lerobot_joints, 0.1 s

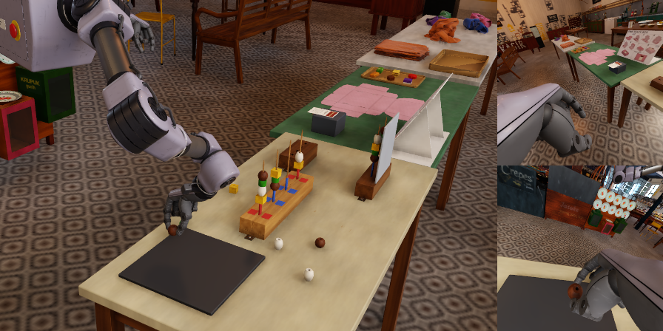R joints -44 60 118 87 -63 -75, 139 -364 87, -24 0 -97, 6 100 -2, 12, tips 14 28 124, 22 64 125, 5 44 63, -12 42 56, -28 40 51. L joints 18 40 108 46 -82 35, 549 400 333, 3 -37 -93, -97 -23 6, 18, tips 15 -24 124, 22 -69 126, 5 -44 74, -11 -40 66, -27 -38 59. Torso joints 590. Base. Camera -578 -1373 857, 62 65 -43, 74 -67 6
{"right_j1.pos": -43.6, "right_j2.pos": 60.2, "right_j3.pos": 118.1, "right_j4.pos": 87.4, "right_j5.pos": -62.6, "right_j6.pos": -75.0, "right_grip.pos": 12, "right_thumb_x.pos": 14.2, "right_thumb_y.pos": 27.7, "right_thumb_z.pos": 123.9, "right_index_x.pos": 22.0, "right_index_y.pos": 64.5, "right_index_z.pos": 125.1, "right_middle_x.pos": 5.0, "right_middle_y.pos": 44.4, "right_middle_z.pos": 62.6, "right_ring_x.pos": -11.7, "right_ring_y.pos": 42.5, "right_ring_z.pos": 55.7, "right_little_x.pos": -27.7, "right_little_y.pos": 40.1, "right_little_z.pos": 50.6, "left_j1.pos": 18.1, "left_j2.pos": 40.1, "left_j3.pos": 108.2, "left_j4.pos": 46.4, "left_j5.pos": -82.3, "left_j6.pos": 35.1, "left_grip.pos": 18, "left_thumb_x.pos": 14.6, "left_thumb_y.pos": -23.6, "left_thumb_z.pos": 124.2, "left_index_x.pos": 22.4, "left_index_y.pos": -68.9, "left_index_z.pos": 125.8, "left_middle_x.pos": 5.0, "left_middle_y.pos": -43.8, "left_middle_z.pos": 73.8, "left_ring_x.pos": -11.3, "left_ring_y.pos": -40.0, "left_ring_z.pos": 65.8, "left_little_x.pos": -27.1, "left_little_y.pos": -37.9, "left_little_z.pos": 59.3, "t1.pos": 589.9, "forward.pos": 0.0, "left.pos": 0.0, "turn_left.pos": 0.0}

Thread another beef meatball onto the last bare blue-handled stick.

{"right_j1.pos": -39.2, "right_j2.pos": 61.5, "right_j3.pos": 118.4, "right_j4.pos": 89.4, "right_j5.pos": -63.1, "right_j6.pos": -69.2, "right_grip.pos": 0, "right_thumb_x.pos": 15.4, "right_thumb_y.pos": 35.8, "right_thumb_z.pos": 122.0, "right_index_x.pos": 21.2, "right_index_y.pos": 57.4, "right_index_z.pos": 123.1, "right_middle_x.pos": 5.0, "right_middle_y.pos": 44.5, "right_middle_z.pos": 62.5, "right_ring_x.pos": -11.6, "right_ring_y.pos": 42.5, "right_ring_z.pos": 55.7, "right_little_x.pos": -27.5, "right_little_y.pos": 40.2, "right_little_z.pos": 50.5, "left_j1.pos": 18.1, "left_j2.pos": 40.1, "left_j3.pos": 108.2, "left_j4.pos": 46.4, "left_j5.pos": -82.2, "left_j6.pos": 35.2, "left_grip.pos": 19, "left_thumb_x.pos": 14.6, "left_thumb_y.pos": -23.5, "left_thumb_z.pos": 124.2, "left_index_x.pos": 22.2, "left_index_y.pos": -68.9, "left_index_z.pos": 125.8, "left_middle_x.pos": 5.0, "left_middle_y.pos": -43.8, "left_middle_z.pos": 73.9, "left_ring_x.pos": -11.4, "left_ring_y.pos": -39.9, "left_ring_z.pos": 65.8, "left_little_x.pos": -27.2, "left_little_y.pos": -37.6, "left_little_z.pos": 58.8, "t1.pos": 589.9, "forward.pos": 0.3, "left.pos": 0.1, "turn_left.pos": 0.0}
